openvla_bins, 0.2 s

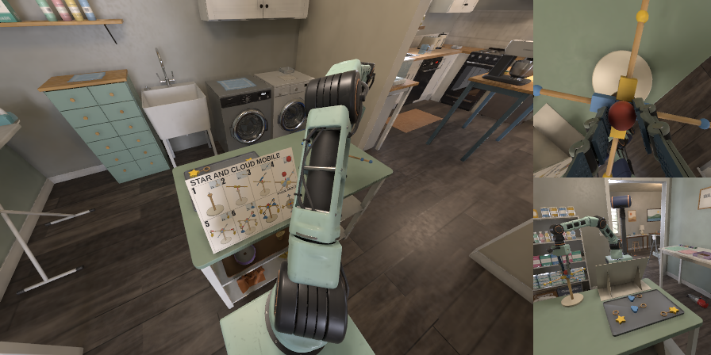R 305 -138 776, 0 71 70, 100 0 0, 31. Base. Head -27 44. Camera 1501, 0 -72 -69

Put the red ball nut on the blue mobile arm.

128 128 128 128 127 128 78 128 128 128 128 128
